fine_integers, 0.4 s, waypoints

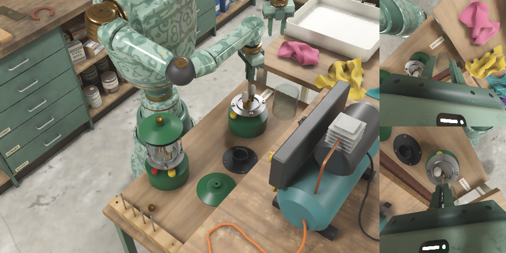R 426 75 251, 0 1 -100, -88 47 0, 7. L 390 303 307, 1 0 -100, 76 65 0, 35. Base. Camera 1049 -919 1209, -48 50 -72, 77 64 -6
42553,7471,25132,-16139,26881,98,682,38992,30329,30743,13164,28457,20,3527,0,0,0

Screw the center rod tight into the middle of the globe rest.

42542,7433,25117,-16141,26886,101,1682,38969,30298,30752,13165,28459,30,3527,9,-8,3
